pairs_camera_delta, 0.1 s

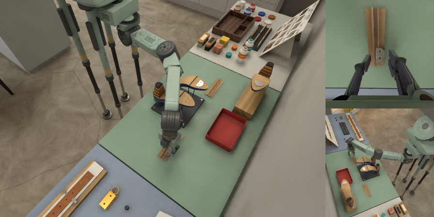R 29 187 948, 0 58 82, 81 48 -33, 46. Base. Camera 1732, 0 -58 -82

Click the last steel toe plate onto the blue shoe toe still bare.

position x=-2 y=+9 z=+16 rotation rx=+0.0 ry=-0.1 rz=+0.0 | base forward=+0 left=+0 turn_left=+0.0
